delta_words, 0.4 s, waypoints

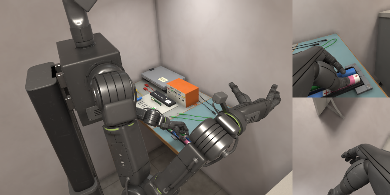R 234 303 487, 26 -13 96, 96 9 -25, 81, tips 13 -10 103, 18 89 104, 3 90 105, -11 90 102, -24 88 86. L 102 765 826, 40 84 -36, -81 14 -57, 2, tips 13 -29 105, 13 -51 105, 5 -37 63, -9 -34 55, -18 -33 50. Base. Camera 805, -7 52 85, 99 12 0

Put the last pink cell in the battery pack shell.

R tipaway 0 L up 5 tipnear 1 ccw 2 tipleft 2 close 2t500493500i501508500m500500500r500500500l500500500 B500500500
